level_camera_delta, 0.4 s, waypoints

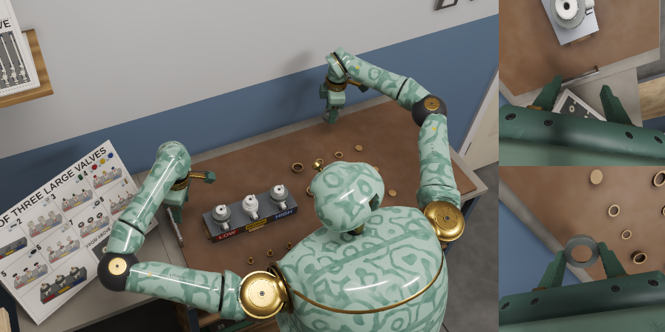R 266 1219 1210, -1 100 1, 2 1 -100, 52. L -177 1201 828, 0 100 0, -17 0 -99, 62. Base. Camera 1348, 0 78 63, 100 -1 0

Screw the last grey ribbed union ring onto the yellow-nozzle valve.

R499486500500500500490 B500500500
